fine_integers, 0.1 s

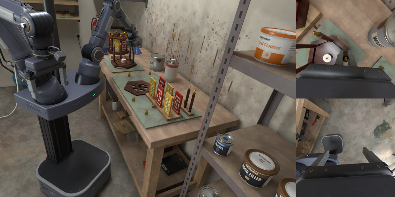R 330 -330 1187, 0 0 -100, 0 -100 0, 110. L 71 719 1021, 1 35 -94, 100 -2 0, 15. Base. Camera 897 -729 1546, -35 79 -51, 89 45 10
32958,-32982,118732,31413,-21,-16,11000,7075,71883,102139,-20502,-20063,-3748,1456,0,0,0

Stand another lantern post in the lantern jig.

32963,-32991,118729,31420,-21,-8,11000,7087,71820,102155,-20507,-20070,-3749,2956,2,1,-3
